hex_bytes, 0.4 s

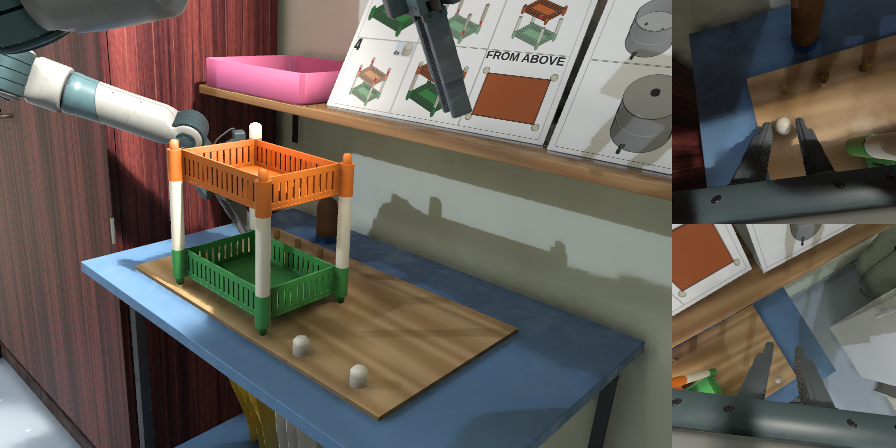R 152 111 777, 38 92 4, 10 0 -100, 31. L -173 475 1278, 40 87 30, 60 0 -80, 35. Base. Camera 1275, 1 34 94, 100 -4 0

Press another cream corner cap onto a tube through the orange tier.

800800800800800800C258047F8866800800800BA0800800800
